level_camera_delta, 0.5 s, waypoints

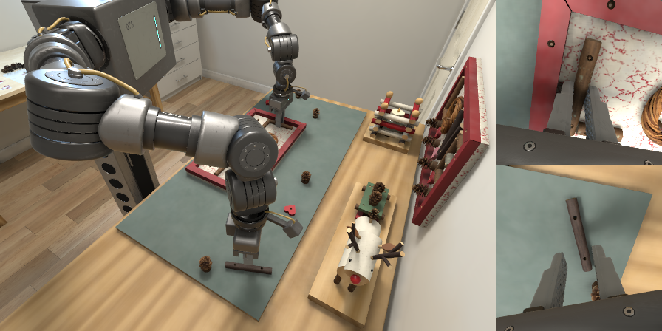R 3 538 306, 0 100 0, -14 0 -99, 29. L 124 591 896, 0 100 -1, -52 0 -86, 14. Base. Camera 630, 0 68 74, 100 0 0

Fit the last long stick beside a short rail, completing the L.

R498522499500501500500 L500501500500500500515
